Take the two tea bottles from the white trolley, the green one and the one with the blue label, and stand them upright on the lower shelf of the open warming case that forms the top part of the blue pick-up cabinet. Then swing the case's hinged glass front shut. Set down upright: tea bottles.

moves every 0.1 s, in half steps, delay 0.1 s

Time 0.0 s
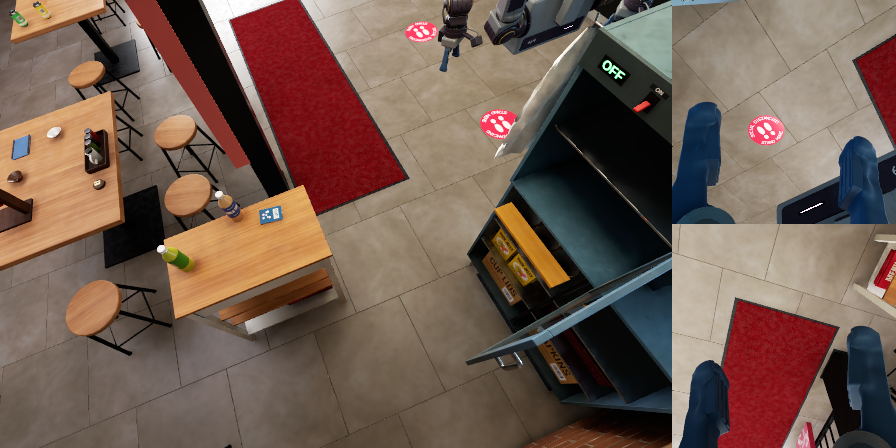C563 R571700497501600492441495420072e619650530 L700701508494600498410496544072e728653562

hold
B499498500
B498495500
B496489500
B494483499
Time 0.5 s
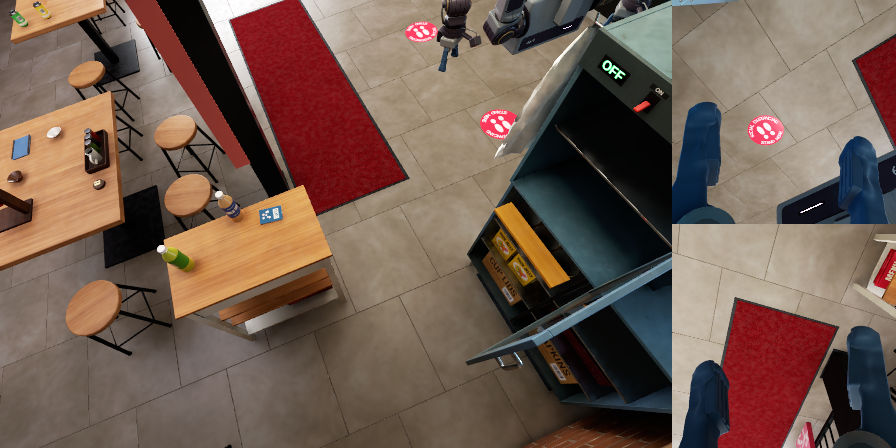C563 R569700497501600492441495420072e619650530 L699701508494600498410496544072e727653562

B491476499
B489471499
B487466499
B486461499
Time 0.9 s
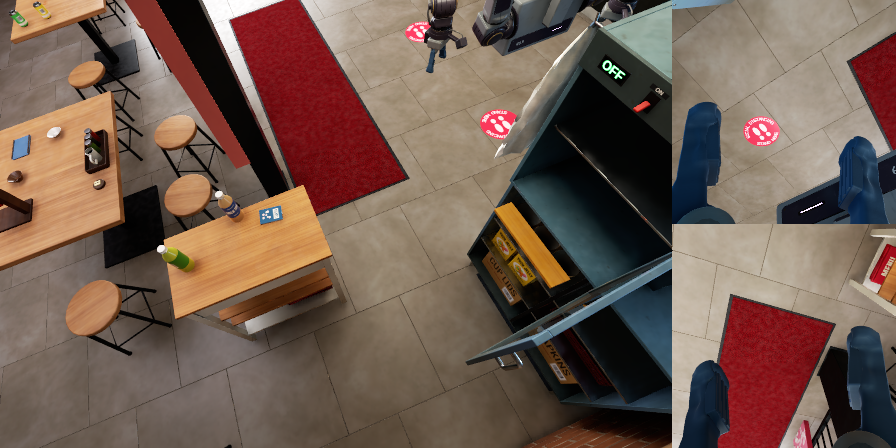C563 R558700497501600492440495420072e609650530 L688701507494600498411496545072e718653562

B484456499
B482451499
B480447499
B479444498
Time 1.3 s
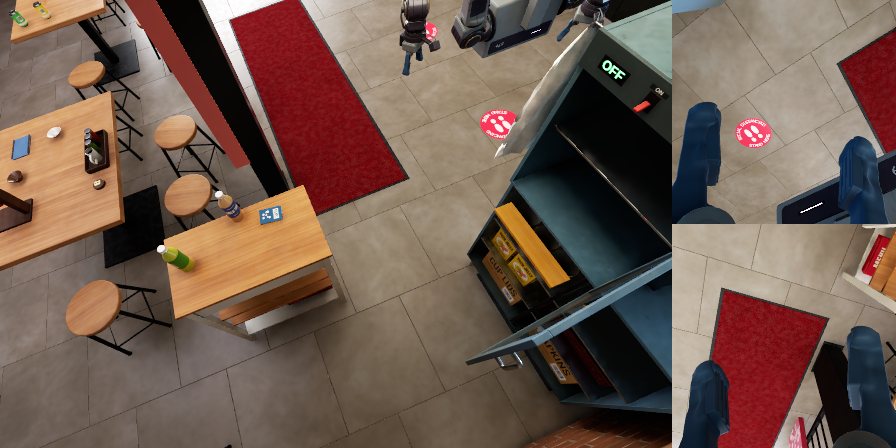C563 R537700497501600492440495420072e590650530 L667701507494600498411496545072e698653562

B478440498
B477437498
B476434499
B475432498
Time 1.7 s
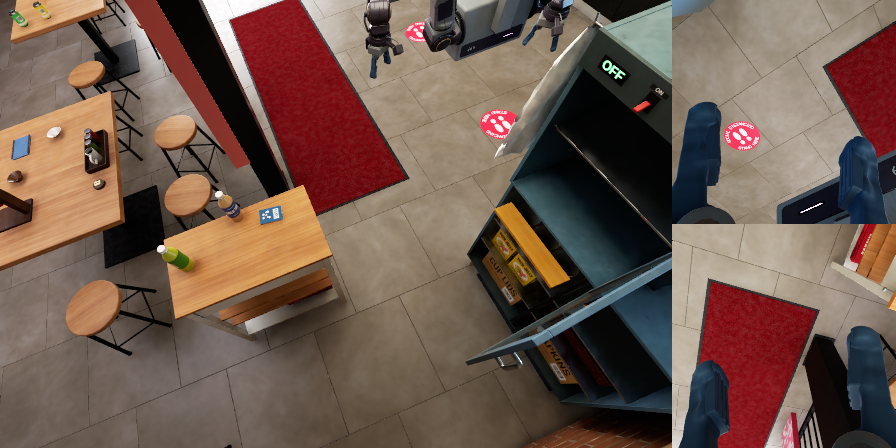C563 R510700497501600492440495420072e563650530 L640701507494600498411496545072e672653561

B474430498
B473429498
B473429498
B473428498
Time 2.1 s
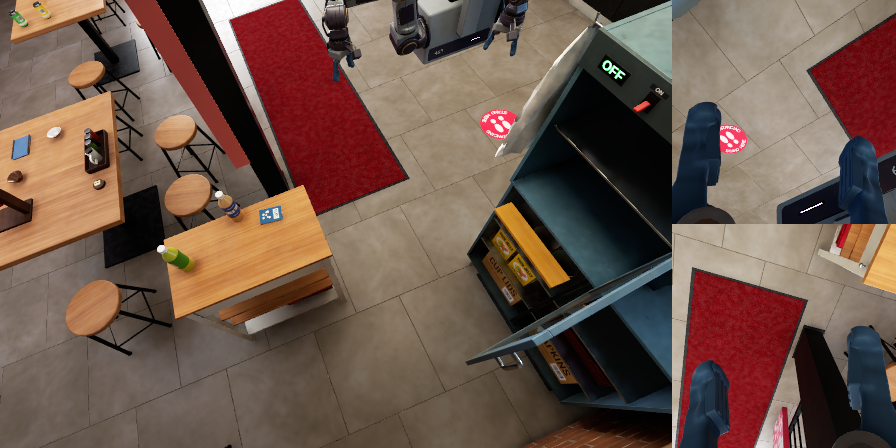C563 R478700498501600492439495421072e532650530 L608701506494600498411496546072e641653561

B474428498
B474429498
B474430498
B474431498
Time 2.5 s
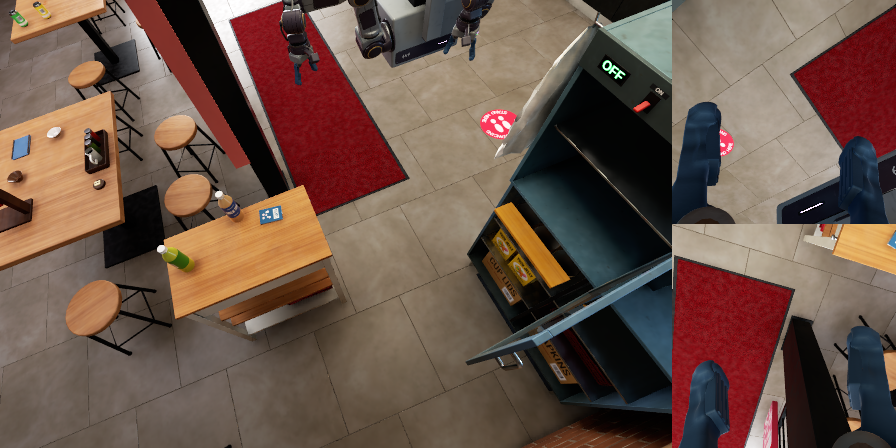C563 R446700499501600492439495421072e499650531 L576701506494600498411496546072e609653560

B475433498
B477436498
B478439499
B479443499
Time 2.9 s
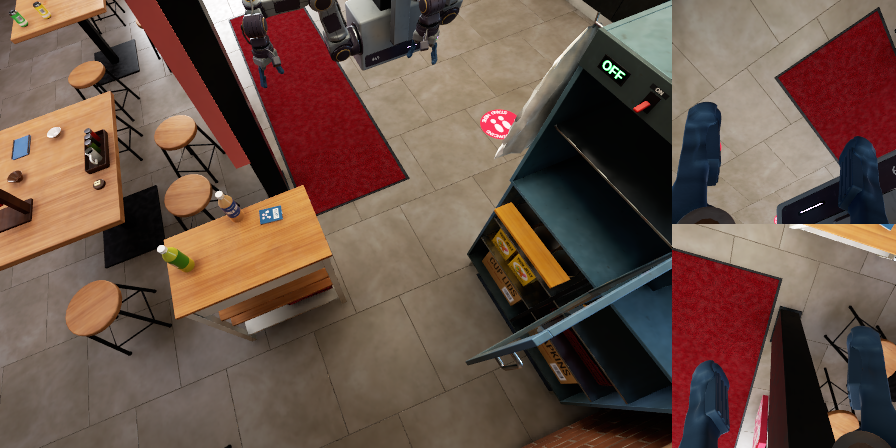C563 R416700499501600492438495421072e469650531 L546701506494600498412496547072e579653560

B480446499
B481450498
B483455498
B485460499
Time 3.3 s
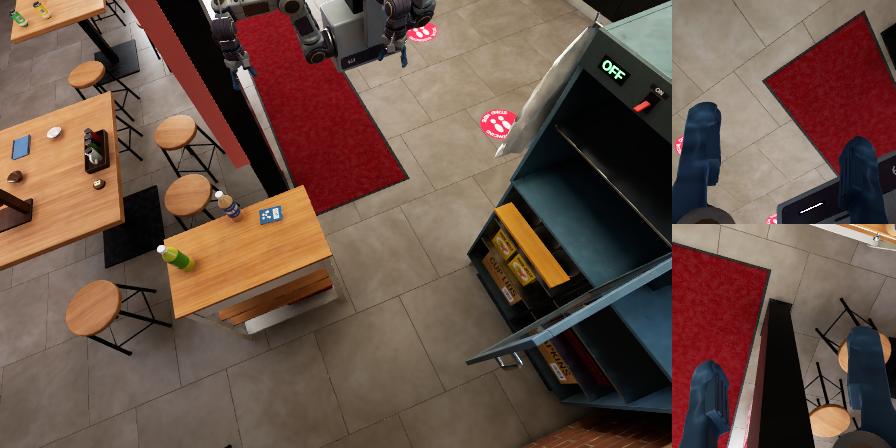C563 R392700500501600492438495422072e444650532 L522701507494600498412496547072e554653560

B487465499
B489470499
B491475499
B493481500
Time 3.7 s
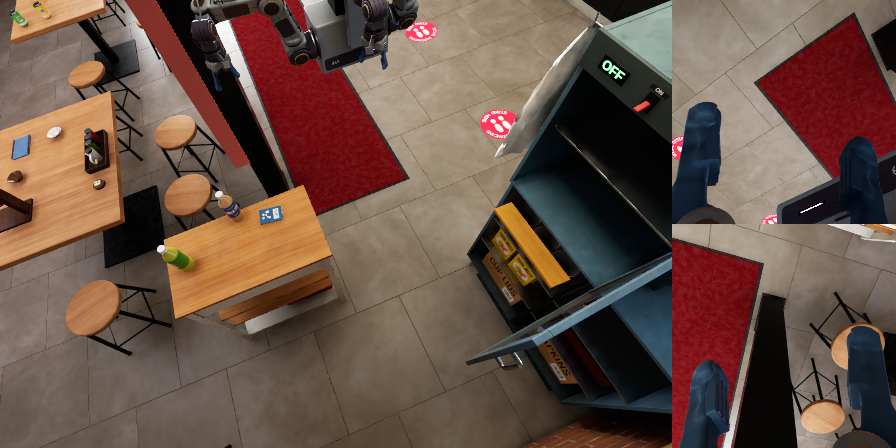C563 R377700501501600492438495422072e428650532 L507701507494600498412496547072e538653561

B495487500
B497493500
hold
hold
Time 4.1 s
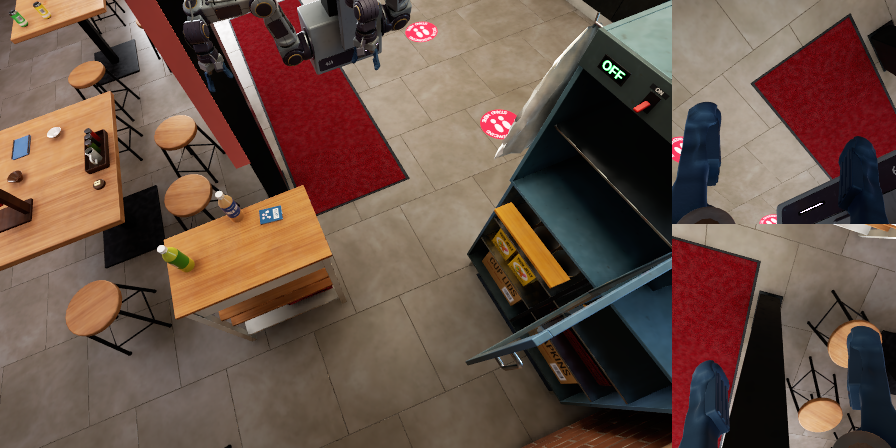C563 R371700501501600492438495422072e421650533 L501701507494600498412496547072e531653561

hold
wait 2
R502506494501498498500
R508520477500494496500
R518546449498486490500
